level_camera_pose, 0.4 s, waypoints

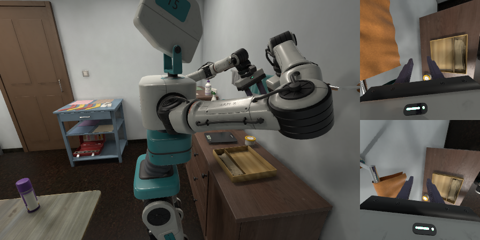R 426 191 602, 49 85 22, -86 50 -2, 46. L 397 229 805, 48 87 -9, -87 46 -20, 48. Base. Camera 588, -1 35 94, 100 2 0
R607548400549585522414550498046 L599557451548587491413546480048 B500500500

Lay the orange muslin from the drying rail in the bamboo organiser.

R613522401563575521423564502043 L606524452565576495425562479044
